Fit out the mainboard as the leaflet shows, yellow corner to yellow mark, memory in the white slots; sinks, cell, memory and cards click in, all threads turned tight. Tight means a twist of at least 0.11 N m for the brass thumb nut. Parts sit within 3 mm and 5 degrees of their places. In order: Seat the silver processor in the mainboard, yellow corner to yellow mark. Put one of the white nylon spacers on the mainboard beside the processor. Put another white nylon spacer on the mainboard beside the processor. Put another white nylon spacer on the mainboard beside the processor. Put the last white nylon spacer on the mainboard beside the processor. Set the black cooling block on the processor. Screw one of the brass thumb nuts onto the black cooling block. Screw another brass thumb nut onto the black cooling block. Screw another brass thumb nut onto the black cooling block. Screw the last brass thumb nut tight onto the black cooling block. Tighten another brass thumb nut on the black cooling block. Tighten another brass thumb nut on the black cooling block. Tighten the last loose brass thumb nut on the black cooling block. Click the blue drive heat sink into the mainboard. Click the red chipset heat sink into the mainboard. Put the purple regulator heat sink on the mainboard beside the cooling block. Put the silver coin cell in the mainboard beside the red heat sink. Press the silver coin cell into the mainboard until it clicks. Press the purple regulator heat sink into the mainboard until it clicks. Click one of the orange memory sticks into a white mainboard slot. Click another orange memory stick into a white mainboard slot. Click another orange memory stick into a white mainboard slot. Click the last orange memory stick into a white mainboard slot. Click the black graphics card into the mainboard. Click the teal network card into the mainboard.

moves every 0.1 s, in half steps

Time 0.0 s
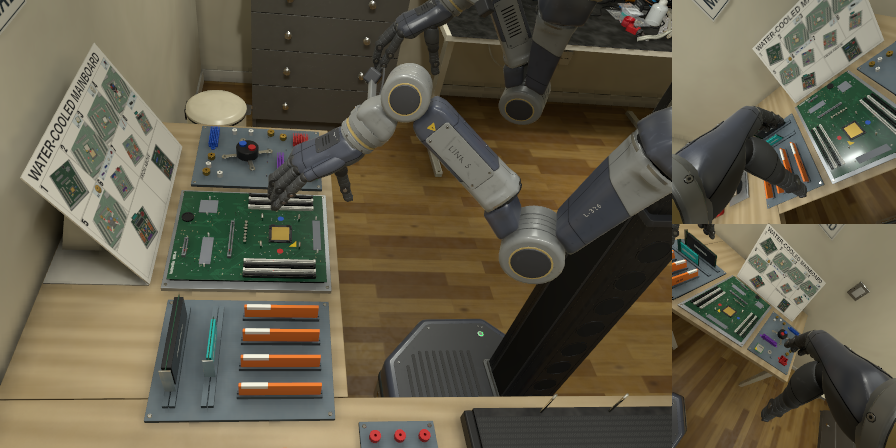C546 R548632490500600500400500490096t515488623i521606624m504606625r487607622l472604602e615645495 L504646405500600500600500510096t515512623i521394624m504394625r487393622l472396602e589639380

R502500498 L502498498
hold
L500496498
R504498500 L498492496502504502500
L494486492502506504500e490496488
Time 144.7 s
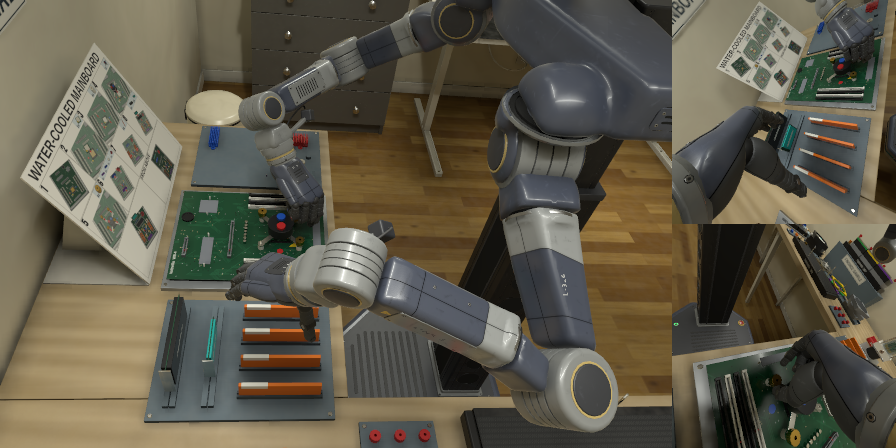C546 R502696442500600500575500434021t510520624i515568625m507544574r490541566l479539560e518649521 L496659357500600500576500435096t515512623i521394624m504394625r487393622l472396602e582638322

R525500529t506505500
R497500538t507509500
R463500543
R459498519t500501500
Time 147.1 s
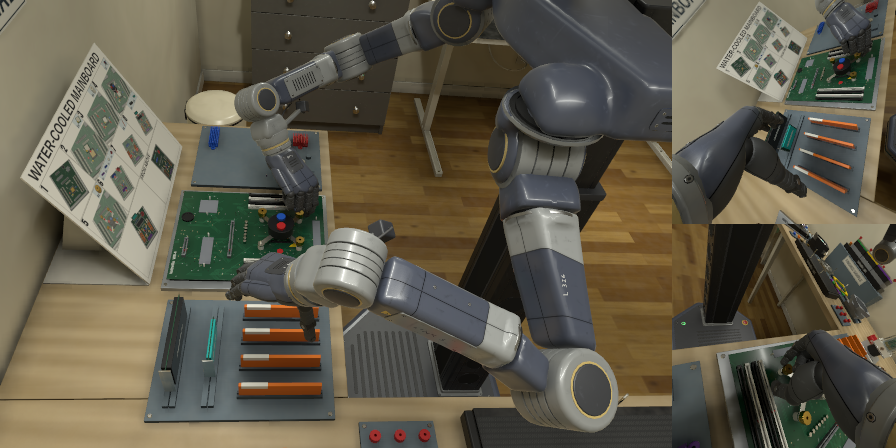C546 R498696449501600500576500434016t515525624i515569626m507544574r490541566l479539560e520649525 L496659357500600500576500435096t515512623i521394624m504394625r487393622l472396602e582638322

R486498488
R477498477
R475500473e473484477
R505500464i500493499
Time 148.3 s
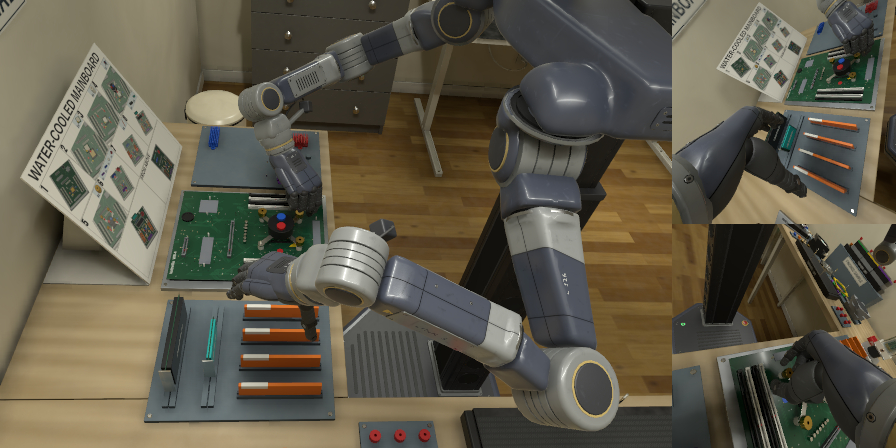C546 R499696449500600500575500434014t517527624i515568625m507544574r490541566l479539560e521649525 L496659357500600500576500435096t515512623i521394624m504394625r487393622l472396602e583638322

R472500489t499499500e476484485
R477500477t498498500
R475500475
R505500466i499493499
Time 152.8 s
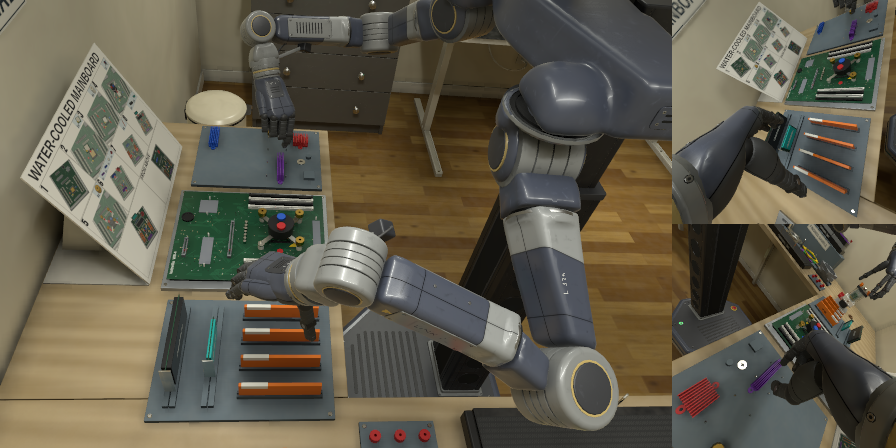C546 R484685496500600499543499410016t515525624i515568626m507544574r490541566l479539560e538643547 L496659357500600500576500435096t515512623i521394624m504394625r487393622l472396602e582638322

R471500599502522500500e515484520
R471500597500522500500e510482516
R475504589500522500500e506482514
R484516561502514502500
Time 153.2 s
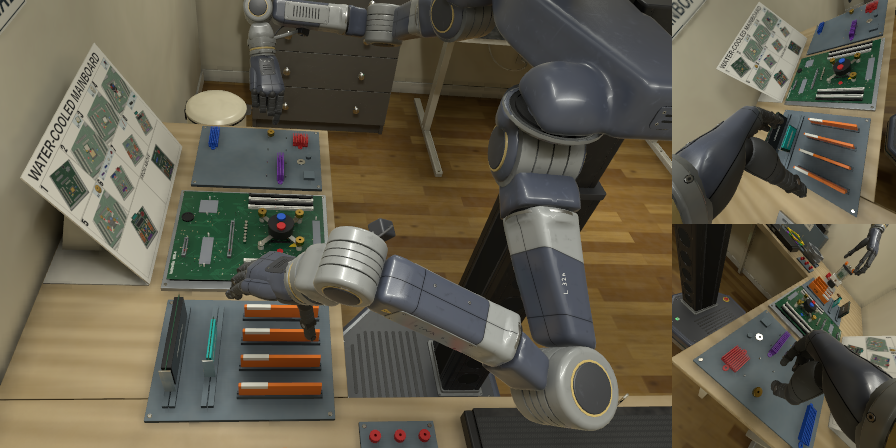C546 R477686517501600499527499404016t515525624i515568626m507544574r490541566l479539560e541639551 L496659357500600500576500435096t515512623i521394624m504394625r487393622l472396602e582638322

R493530530502506502500
R498538510
R502540502
R502532498
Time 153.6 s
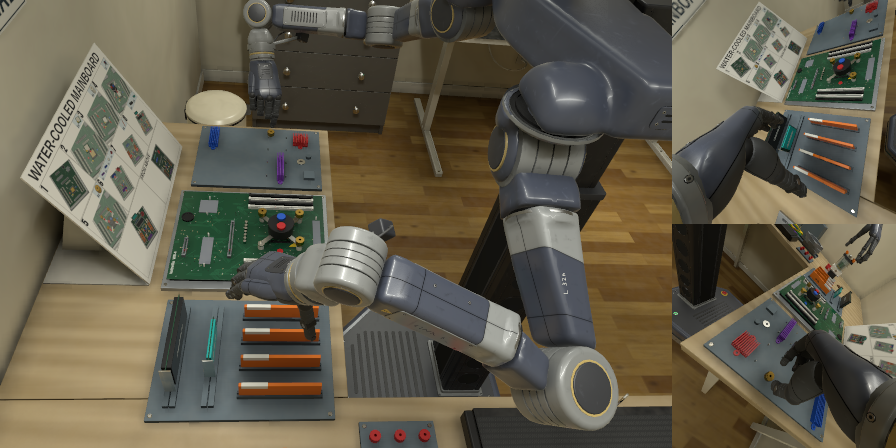C546 R476694522500600500524500403016t515525624i515568626m507544574r490541566l479539560e541641550 L496659357500600500576500435096t515512623i521394624m504394625r487393622l472396602e582638322

R502522498
R502512500
hold
hold
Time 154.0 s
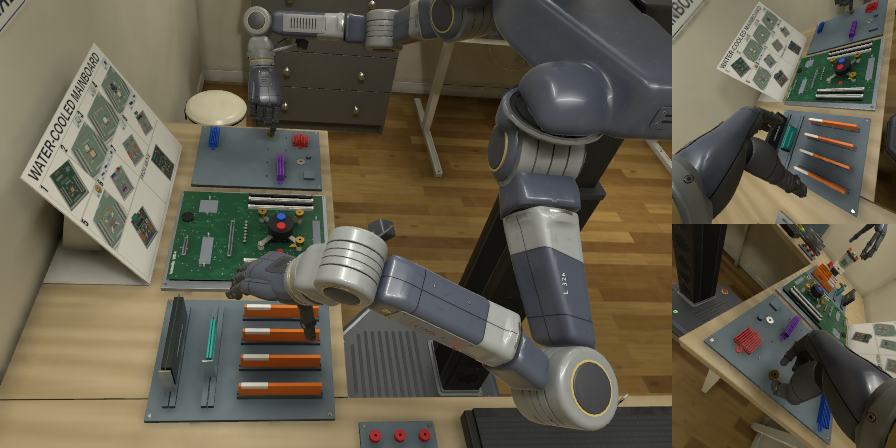C546 R476697521500600500524500403016t515525624i515568626m507544574r490541566l479539560e541642549 L496659357500600500576500435096t515512623i521394624m504394625r487393622l472396602e582638322

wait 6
R502498500
hold
hold
R502510498
R502522498
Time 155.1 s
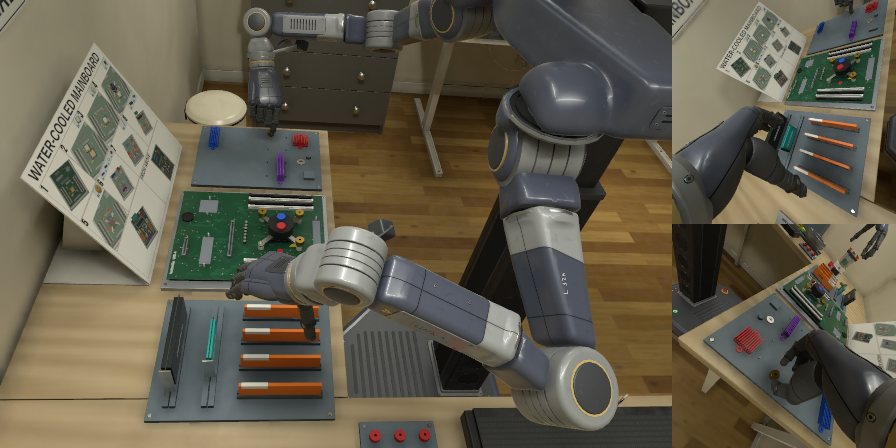C546 R476699521500600500524500403016t515525624i515568626m507544574r490541566l479539560e541643549 L496659357500600500576500435096t515512623i521394624m504394625r487393622l472396602e582638322

R502526498
R502520500
R502510500
hold
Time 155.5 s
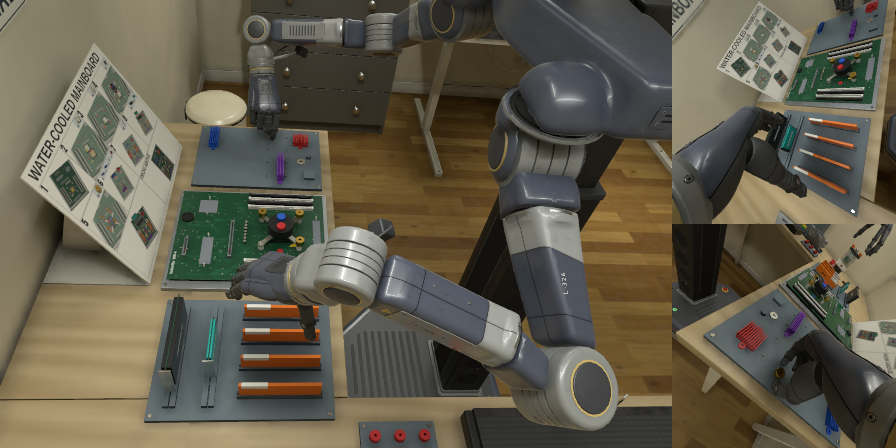C546 R476702521500600500524500403016t515525624i515568626m507544574r490541566l479539560e541644548 L496659357500600500576500435096t515512623i521394624m504394625r487393622l472396602e582638322

hold
Rt500504500i500495500
Rt500505500i500494500
Rt500505500i501494500
Rt500504500i501494500
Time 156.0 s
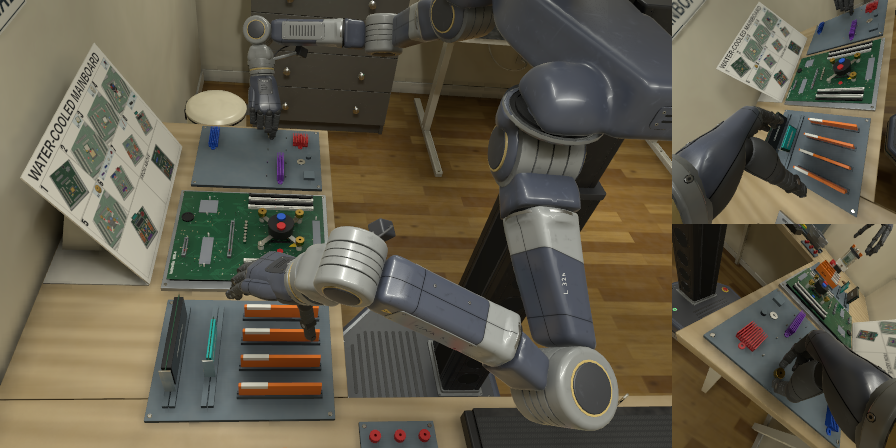C546 R476702521500600500524500403008t515530624i515563626m507544574r490541566l479539560e541644548 L496659357500600500576500435096t515512623i521394624m504394625r487393622l472396602e582638322

Rt500504500i501494500
Rt500501499i500497499
Rt500507498i501493497m500500499r500500499l500500499
R502500500t501512496i502489495m500500497r500500497l501500497
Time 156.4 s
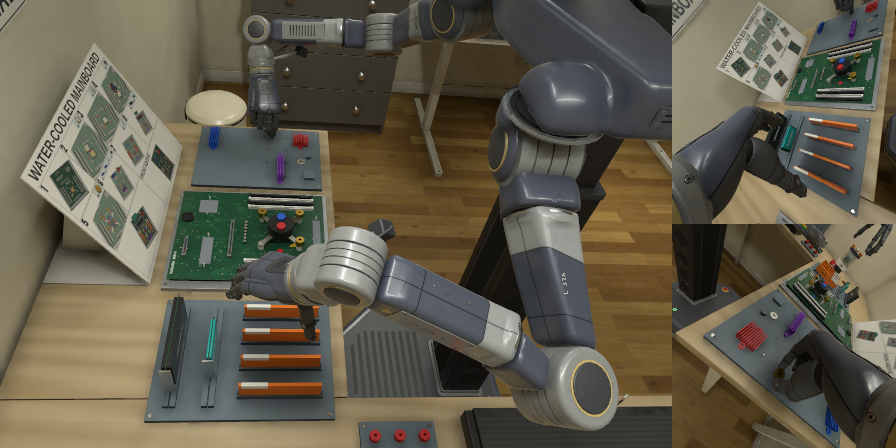C546 R476702521500600500524500403006t515531624i516560625m507544574r490540566l479539559e541644548 L496659357500600500576500435096t515512623i521394624m504394625r487393622l472396602e582638322

Rt501515495i502487495
Rm500500497r500500497l501501497
Rm500500497r500500497l501500497
Ri502487496m500500497l500500498
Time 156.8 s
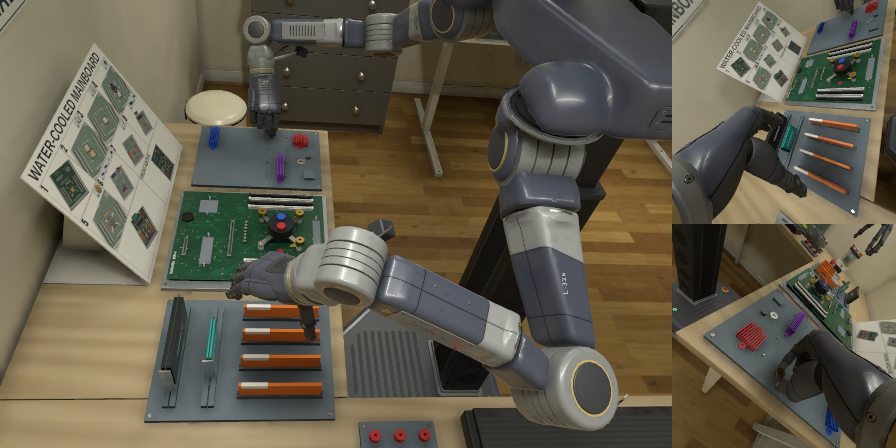C546 R476702521500600500524500403004t516532624i516559625m507544570r490540562l479539555e541644548 L496659357500600500576500435096t515512623i521394624m504394625r487393622l472396602e582638322

Rm500500497r500500497l500500498
R502496500
R502486500t500512497i502486495m500500497r500501497l500501498
R502474500
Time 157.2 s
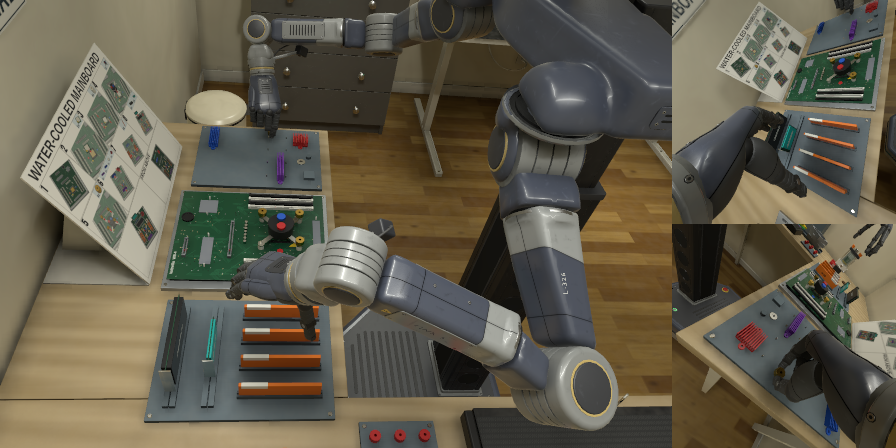C546 R476701521500600500524500403004t516533624i516559625m507544567r490540559l479540553e541644548 L496659357500600500576500435096t515512623i521394624m504394625r487393622l472396602e582638322

R502458500m500500497r500501498l500501498e498482512
R502446500
R502442500
R502446492m500501499r500501499l500501499
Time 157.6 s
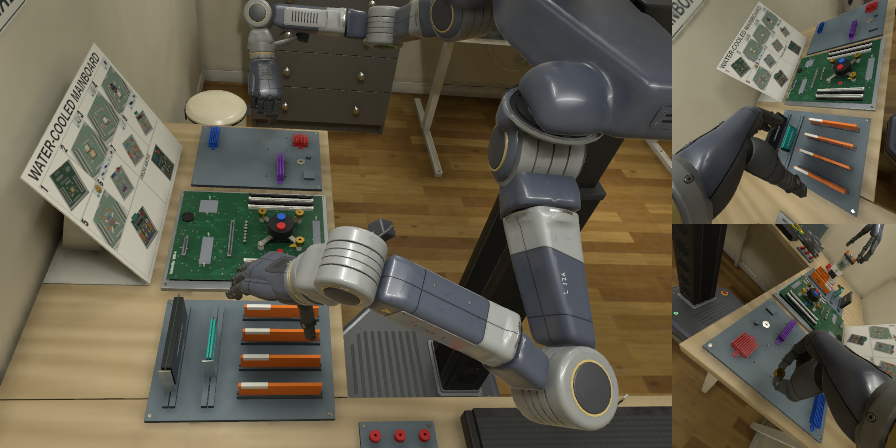C546 R476691521500600500525500403004t516532624i516559625m507544564r490541557l478541551e541640551 L496659357500600500576500435096t515512623i521394624m504394625r487393622l472396602e582638322

R503462462500492498500
R506478432500484498500e476496491
R505490410500478500500e469502483
R507498398500476500500e463506475
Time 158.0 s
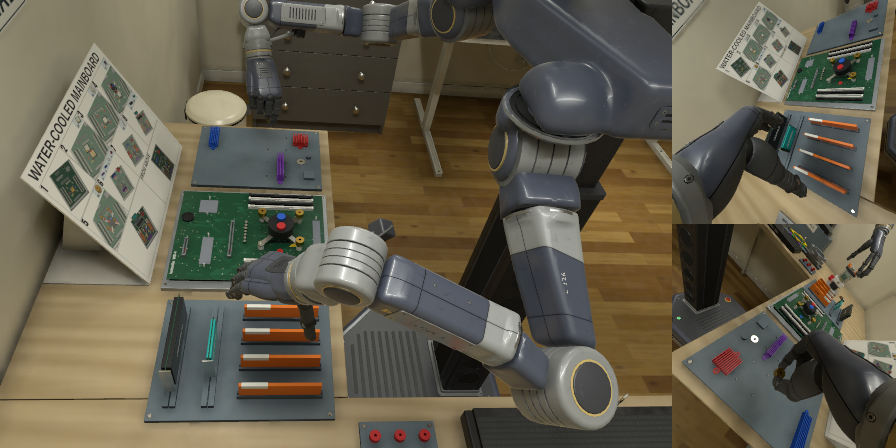C546 R477685508500600500535500406005t516532624i516559625m507545563r490542556l478542551e537640549 L496659357500600500576500435096t515512623i521394624m504394625r487393622l472396602e582638322

R509500394498476500500e457506469
R509498394498476500500e455504465
R507498394500476500500e449502458
R507500396500476500500e447500454
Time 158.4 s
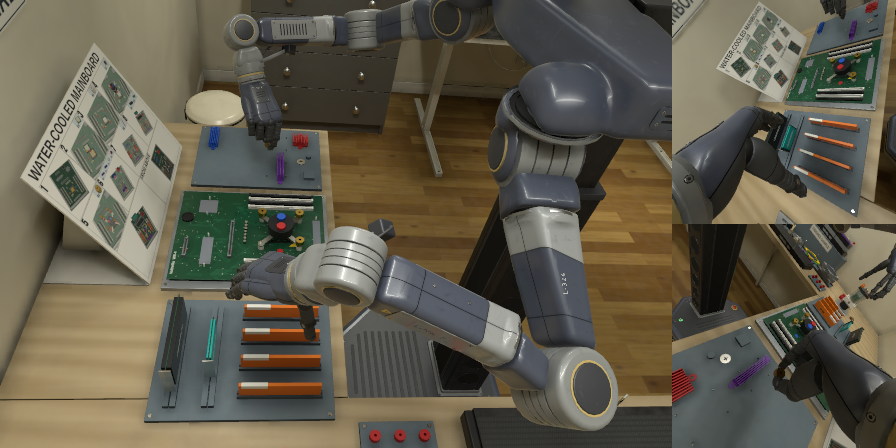C546 R478685484501600500551500414005t516532624i516559625m507545563r490542556l478542551e527640541 L496659357500600500576500435096t515512623i521394624m504394625r487393622l472396602e582638322

R507500396498476500500e446498448
R507500396498476500500e444494442
R507498396500476502500e444490436
R509498396500476502500e446488428
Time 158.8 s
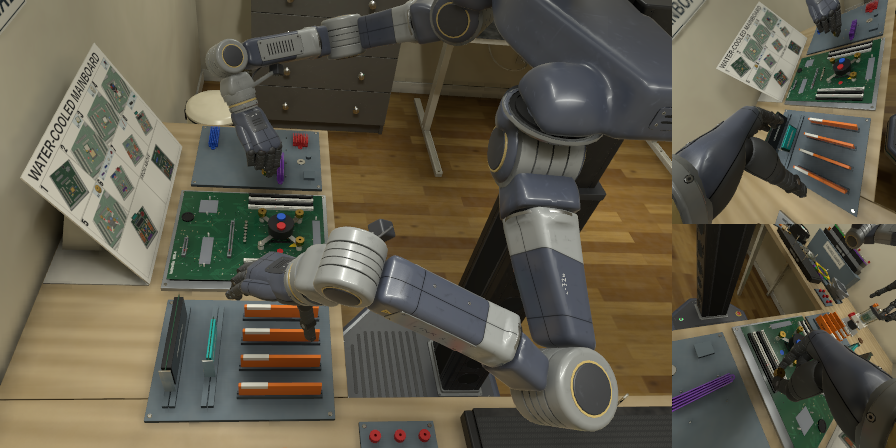C546 R479685461501600501567500425005t516532624i516559625m507545563r490542556l478542551e515639528 L496659357500600500576500435096t515512623i521394624m504394625r487393622l472396602e582638322

R507498396498476500500e450486421
R507500396498476500500e453484413
R507498396500476502500e457482407
R507498400498476502500e465480403
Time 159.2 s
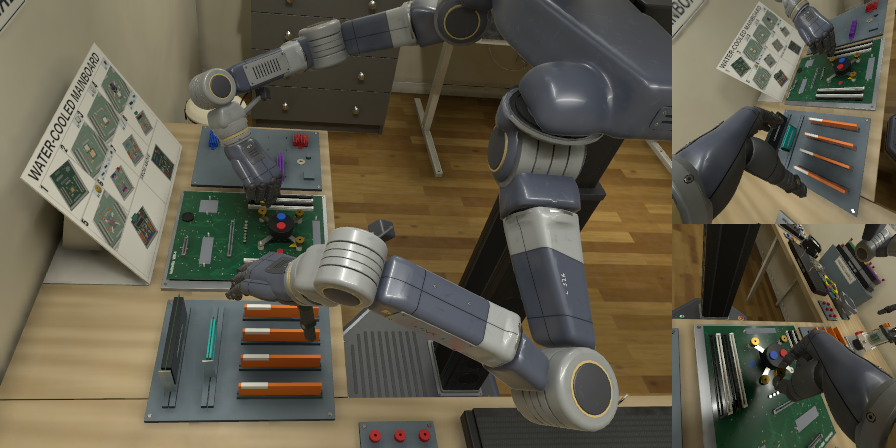C546 R481685437500600501579500439005t516532624i516559625m507545563r490542556l478542551e504636509 L496659357500600500576500435096t515512623i521394624m504394625r487393622l472396602e583638322

R508504416498480500500e477484413
R506512438500486500500e488490428
R503522468e497500458
R502530492498498502500e504508484
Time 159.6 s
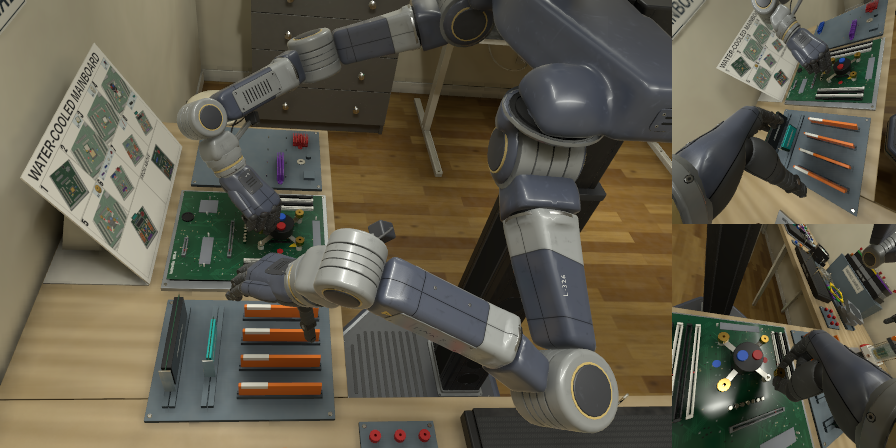C546 R481688423501600501586500448005t516532624i516559625m507545563r490542556l478542551e501633494 L496659357500600500576500435096t515512623i521394624m504394625r487393622l472396602e582638322

R502528504
R502518504
R502508502
R502502502
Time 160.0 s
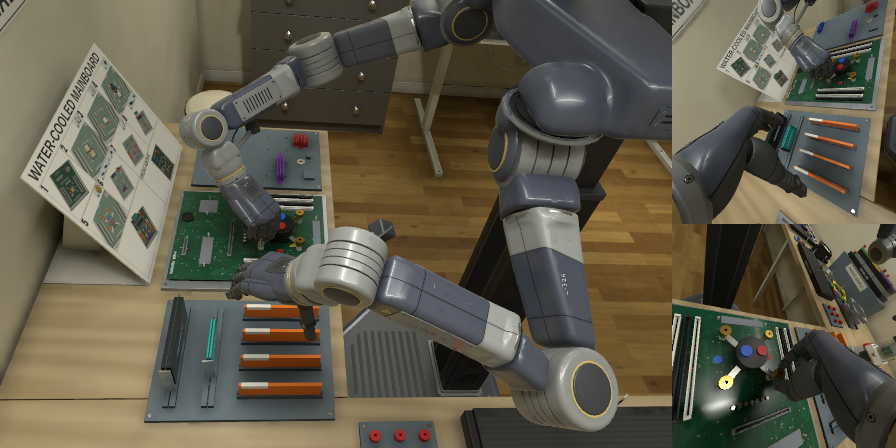C546 R481693423500600500586500449005t516532624i516559625m507545563r490542556l478542551e502635493 L496659357500600500576500435096t515512623i521394624m504394625r487393622l472396602e583638322

hold
hold
hold
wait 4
R502498504
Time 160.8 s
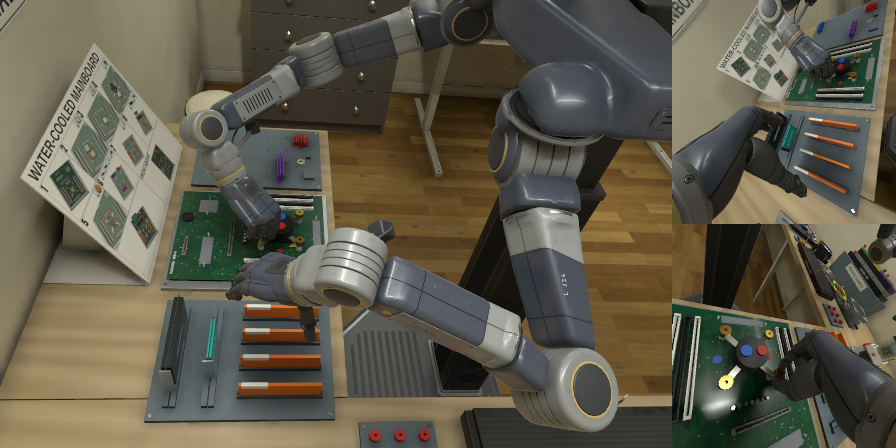C546 R481693423500600500586500449005t516532624i516559625m507545563r490542556l478542551e502635494 L496659357500600500576500435096t515512623i521394624m504394625r487393622l472396602e583638322

hold
hold
hold
R502502502
R502504504
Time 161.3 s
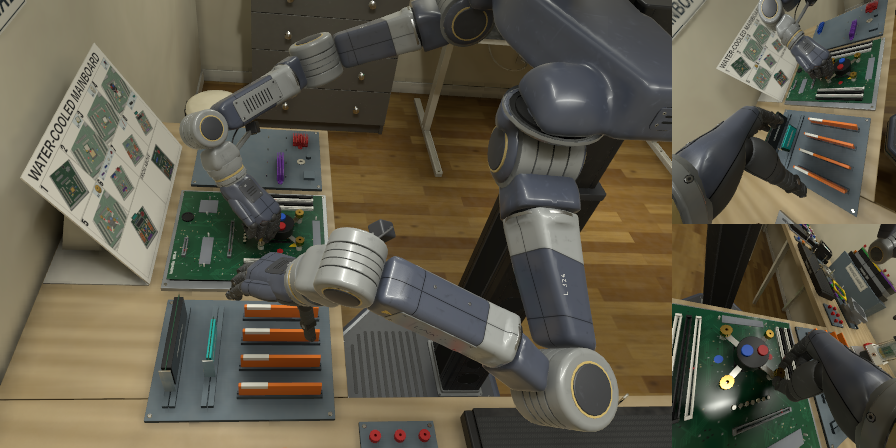C546 R481693423500600500586500449005t516532624i516559625m507545563r490542556l478542551e502635494 L496659357500600500576500435096t515512623i521394624m504394625r487393622l472396602e583638322

R502506504
R502506502
R502508502
R502508502
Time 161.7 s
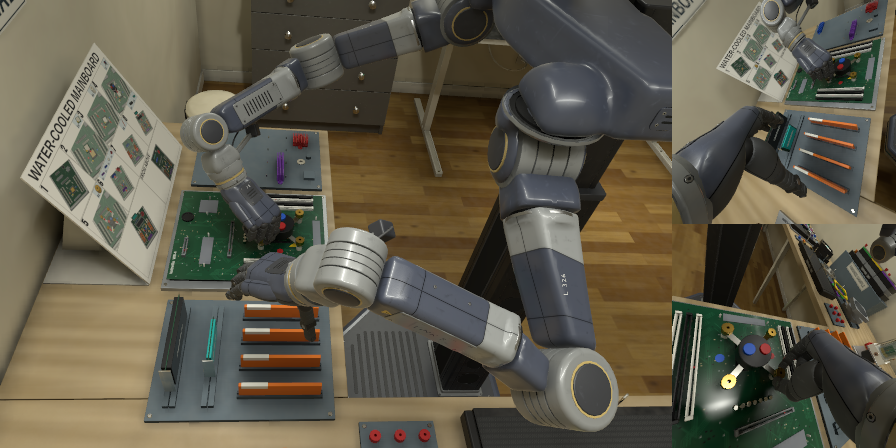C546 R481695423500600500586500449005t515532624i516559625m507545563r490542556l478542551e502636494 L496659357500600500576500435096t515512623i521394624m504394625r487393622l472396602e583638322

R502504502500508500500
R502500502500520500500
R502500504500550500500
R500500502500574500500e526532571
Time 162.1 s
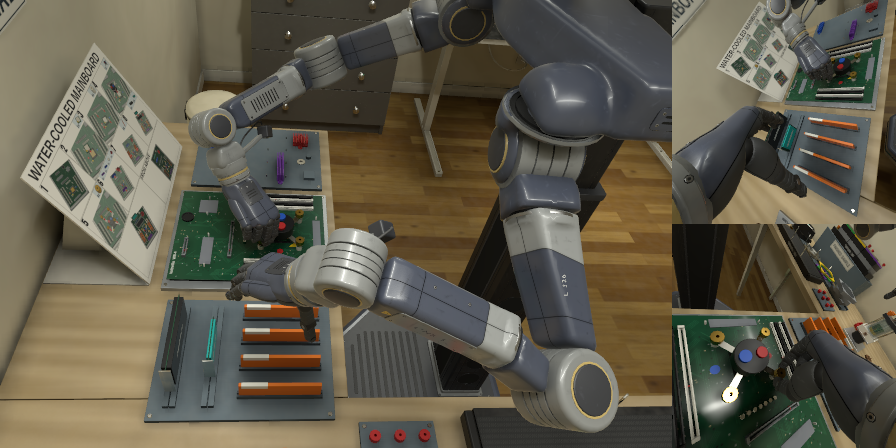C546 R481695423500600500569500427005t514532624i516559625m507545563r490542556l478542551e504639499 L496659357500600500576500435096t515512623i521394624m504394625r487393622l472396602e583638322

R500498502498554500500
hold
hold
R502500502500500500500
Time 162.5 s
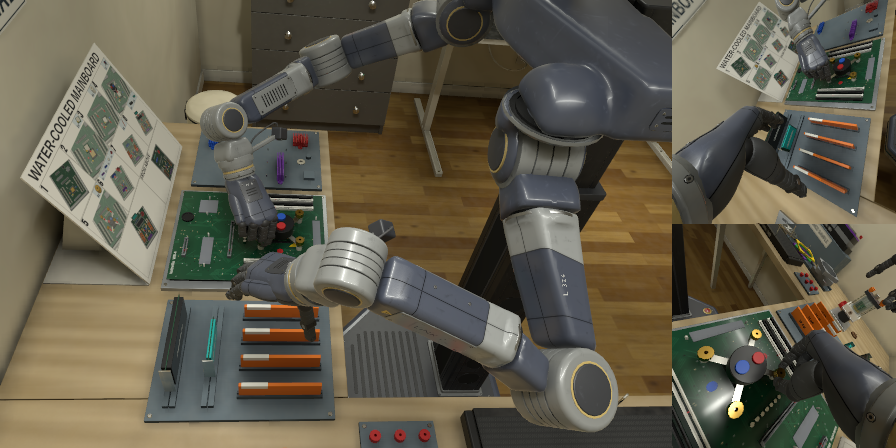C546 R481695423500600500556500417005t515532624i516559625m507545563r490542556l478542551e507642506 L496659357500600500576500435096t515512623i521394624m504394625r487393622l472396602e582638322

hold
hold
R502500502500496500500t501510497i502490497r500501500
R502500502500490500500t501503499i501497499
R502500502500474500500t500499500i500501500r500499500
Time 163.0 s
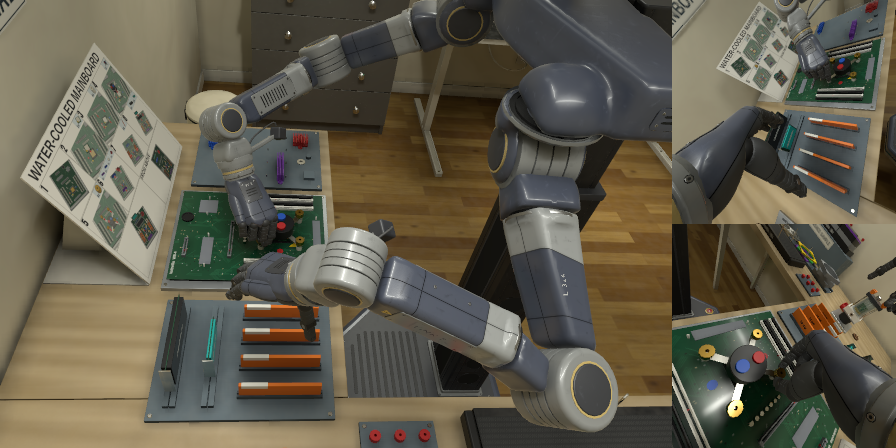C546 R481695423500600500559500419006t515532624i516559625m507545563r490543556l478542551e506642505 L496659357500600500576500435096t515512623i521394624m504394625r487393622l472396602e582638322

R502500506500460500500t500498500i500502500r500499500
R499500528500468500500t499497500i499503500
R493498546500484500500t500495500i500503500
R489498524500494500500i500504499m500498503r500500503l500499503
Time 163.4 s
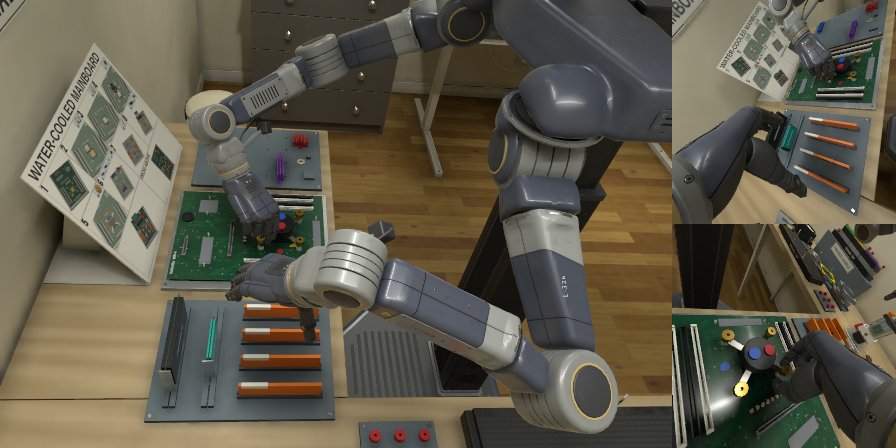C546 R481695428501600500575499434013t514528624i515567626m507545563r490542556l478542551e505640502 L496659356500600500576500435096t515512623i521394624m504394625r487393622l472396602e582638322

R484500486m500499504r500499503
R475500469i499504499m500498508r500499507l501498506e483476454
R467498465t500499500m499500506l501499503
R501498456m499500506
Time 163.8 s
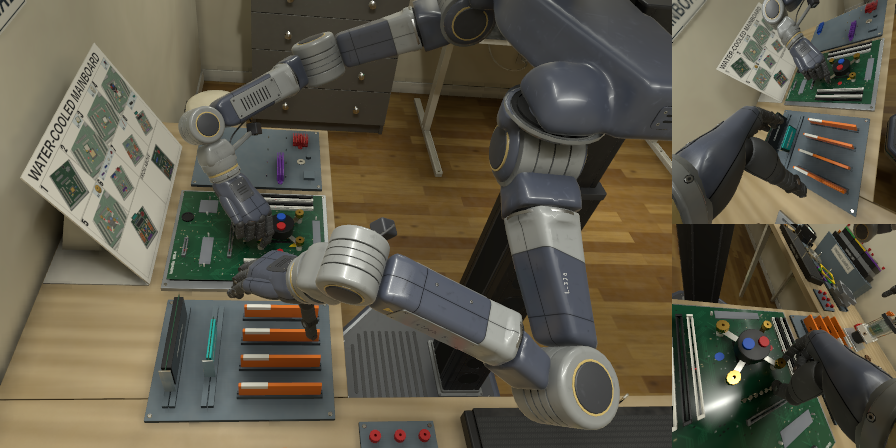C546 R476695424501600500576499435017t515526624i515573625m507543571r491541563l479540556e502636495 L496659357500600500576500435096t515512623i521394624m504394625r487393622l472396602e582638322

R547500451i499495500r500500502l500500502
R552498484i500497500r500500502
R535496523
R531498535i500498500r500500501l500500502
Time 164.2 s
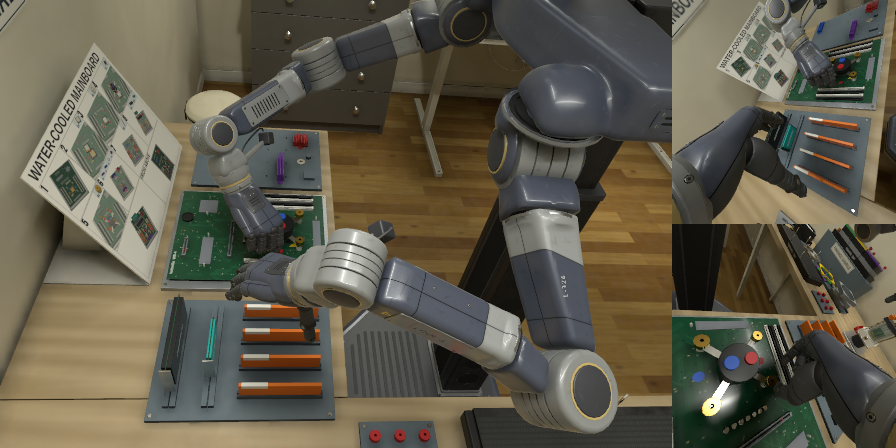C546 R484695419500600500576500435016t508525624i515569625m506543573r491541565l478539558e504639497 L496659357500600500576500435096t515512623i521394624m504394625r487393622l472396602e582638322

R533500535t507500501
R499500548t514505501
R462498553t514511500e494486516
R455498521t504504499
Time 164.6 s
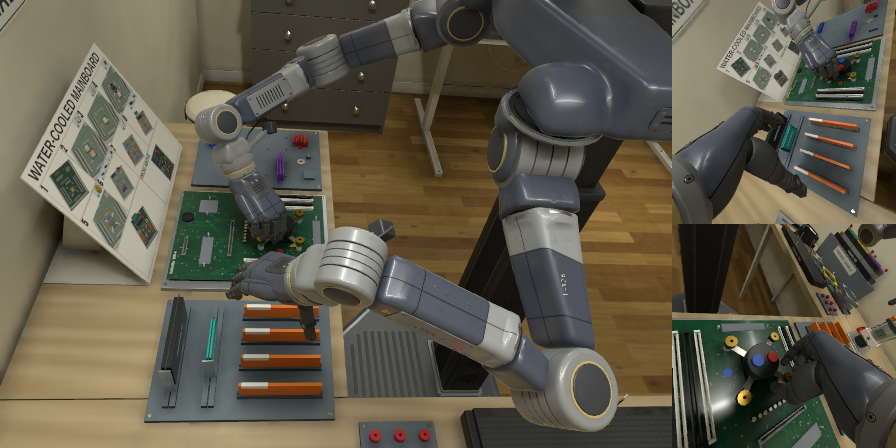C546 R482695428500600500576499435016t517525625i515569625m506543574r491541566l478539559e505640503 L496659357500600500576500435096t515512623i521394624m504394625r487393622l472396602e583638322

R469500483t499501500
R473500469t497499500
R467498467i499499500
R503500460i500493499
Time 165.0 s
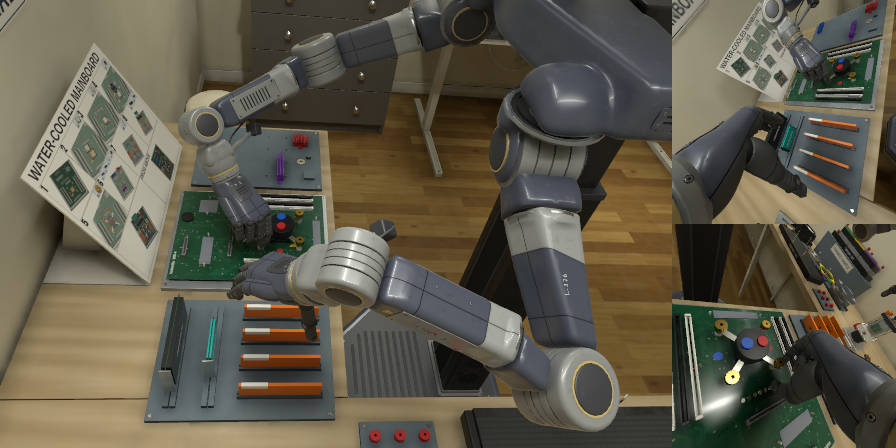C546 R476695423501600500576499435017t516526624i515572626m506543574r491541566l478539559e502636495 L496659357500600500576500435096t515512623i521394624m504394625r487393622l472396602e582638322

R549500453
R554498484
R535498523i500499500e507510536
R531498533i499500500
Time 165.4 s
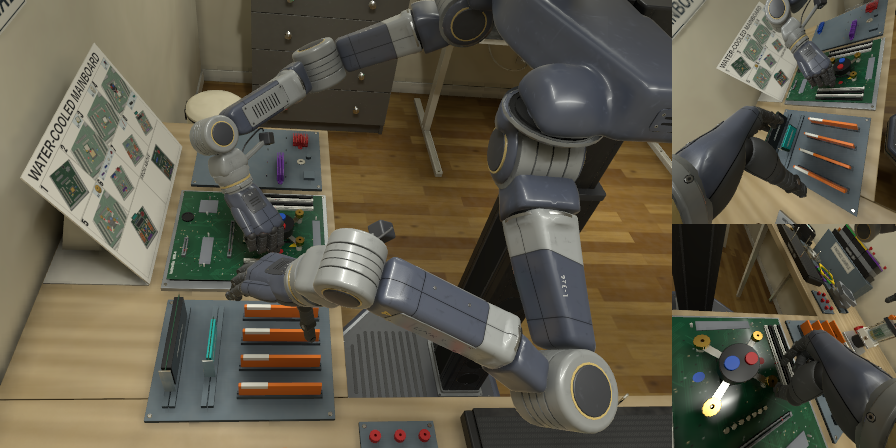C546 R484695419500600500576500435016t508525624i515568625m506543574r491541566l478539559e504639497 L496659357500600500576500435096t515512623i521394624m504394625r487393622l472396602e582638322

R533500535i499500500
R499500548t514506501i500500501
R462500555t513512500i501500500
R455498523t504505500i500499500
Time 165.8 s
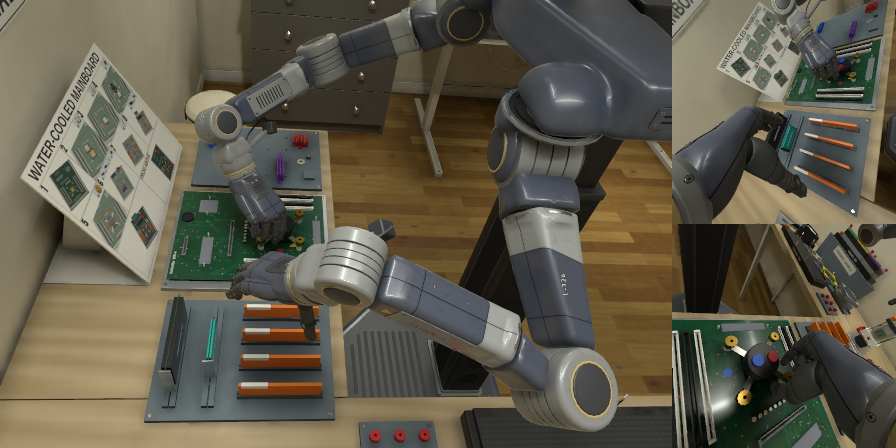C546 R482695428500600500576500435016t517525625i515569626m506543574r491541566l478539559e505640503 L496658357500600500576500435096t515512623i521394624m504394625r487393622l472396602e583638322

R471500481t499500500
R473500467t497499500
R467498469
R503500460
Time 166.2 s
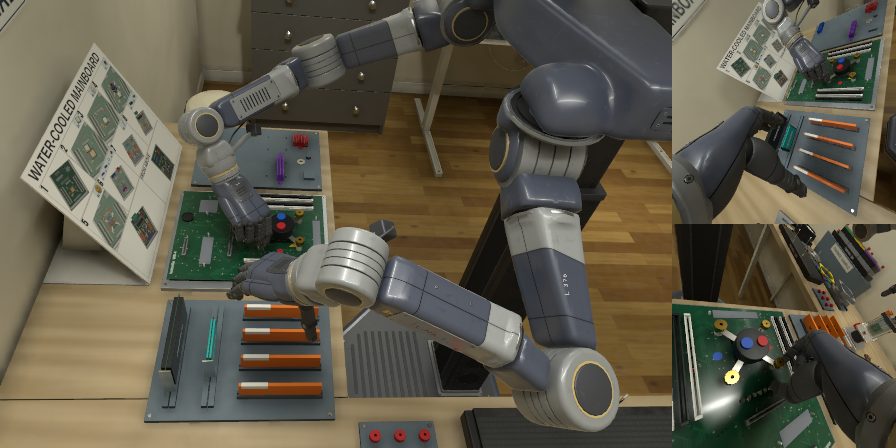C546 R476695423501600500576499435016t516526625i515571626m506543574r491541566l478539559e503637495 L496659357500600500576500435096t515512623i521394624m504394625r487393622l472396602e582638322

R549500453i500496499e504506488
R552498484i500499500e506510516
R535498523
R531498535t501500500
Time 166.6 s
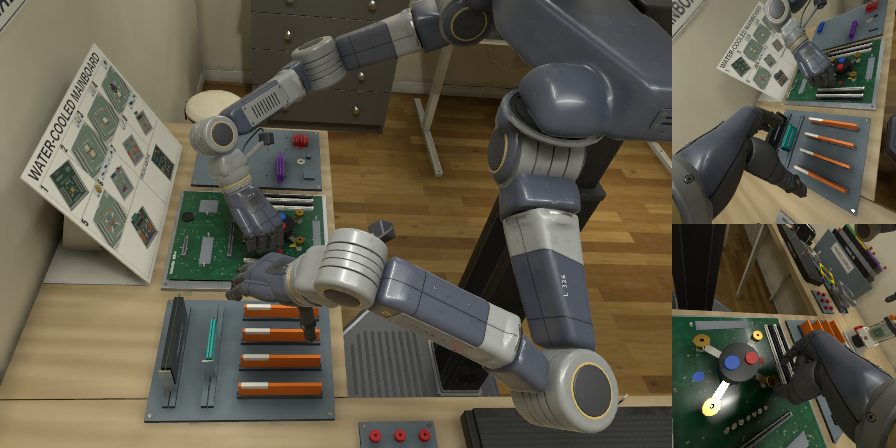C546 R484695419500600500576500435016t508525624i515569626m506543574r491541566l478539559e504639497 L496659357500600500576500435096t515512623i521394624m504394625r487393622l472396602e583638322

R533500535t508500500
R499500550t514504500
R464498555t515511499
R455498521t504504500
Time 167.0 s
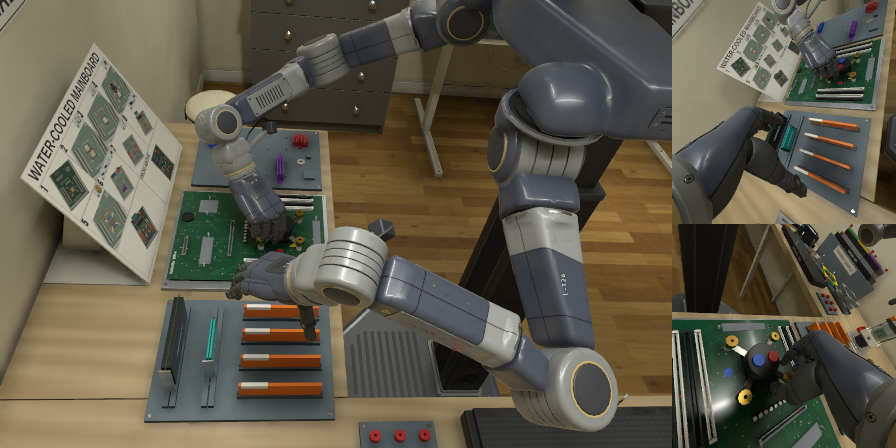C546 R482695429500600500576500435016t517525624i515569626m506543574r491541566l478539559e505640503 L496659357500600500576500435096t515512623i521394624m504394625r487393622l472396602e583638322

R469500481t499501500
R473500469t497499500
R467498469t497499500
R503500460i499493498e493488470
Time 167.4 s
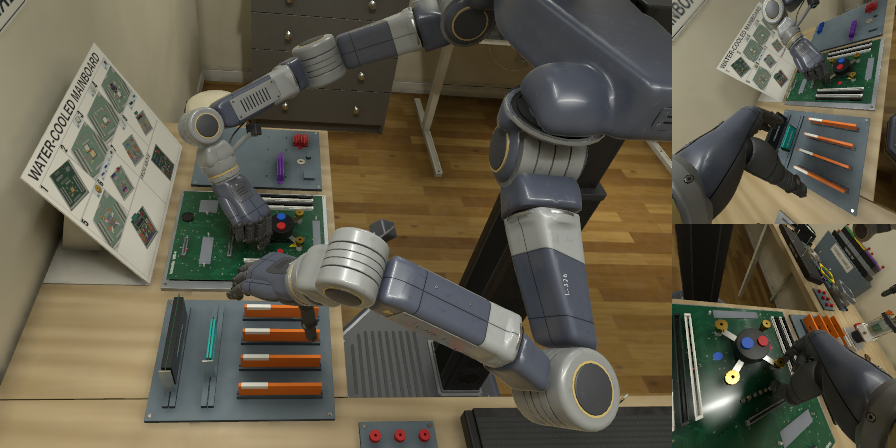C546 R476695423501600500576499435017t516525624i515572626m506543574r491541566l478539559e503637494 L496659357500600500576500435096t515512623i521394624m504394625r487393622l472396602e582638322

R549500453
R554498484
R535496523i500501500
R531498535
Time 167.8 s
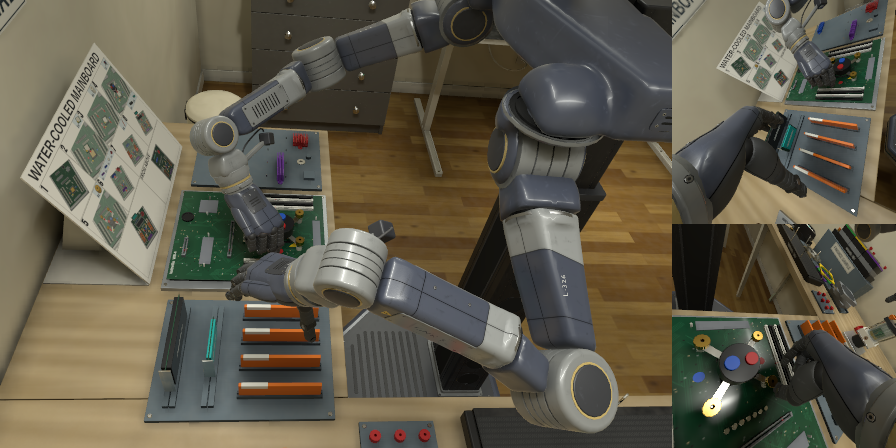C546 R484695419500600500576500435016t508524624i515568625m506543574r491541566l478539559e504639497 L496659357500600500576500435096t515512623i521394624m504394625r487393622l472396602e583638322

R533500535t508501501
R499500548t514507501
R462498553500500500500t512512499
R455498521t502504499
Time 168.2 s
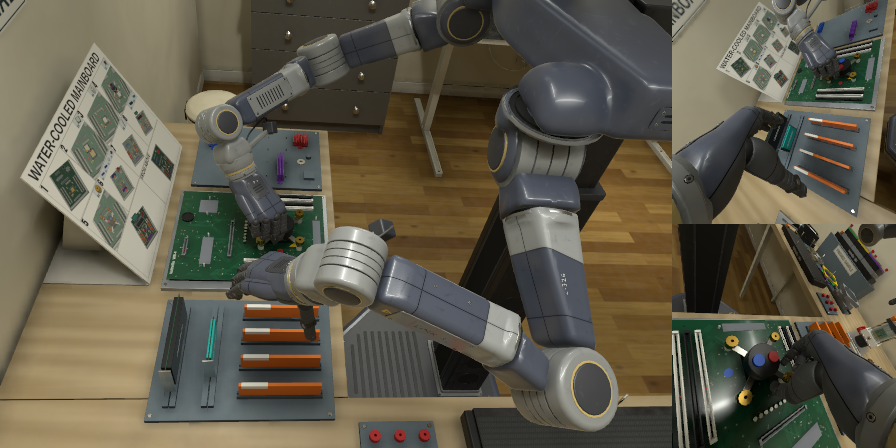C546 R481695429500600500575500434014t518527624i515569625m506543574r491541566l478539559e505639502 L496658357500600500576500435096t515512623i521394624m504394625r487393622l472396602e583638322

R469500481t498500500e483478462
R471500469
R467498469t498499500
R505500460i499492500
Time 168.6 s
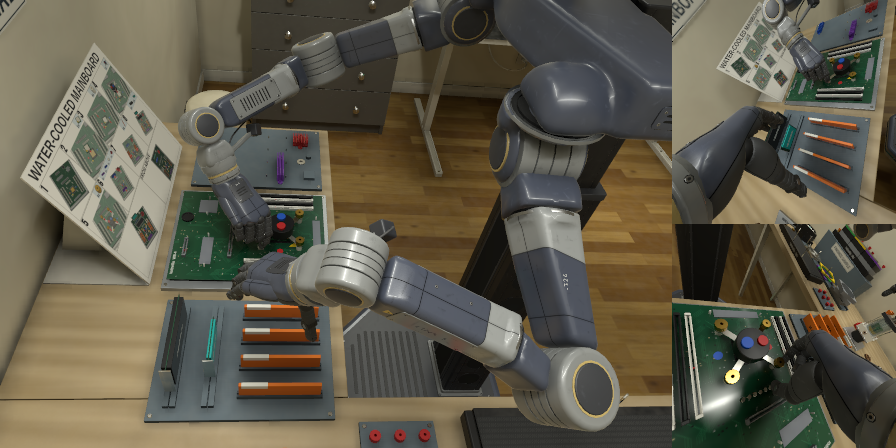C546 R476695423500600500576500435017t516526624i515572625m506543574r491541566l478539559e502636495 L496659357500600500576500435096t515512623i521394624m504394625r487393622l472396602e583638322

R549500453i500495500
R552498484i500498500
R535498523
R531498533t501500500e509512542
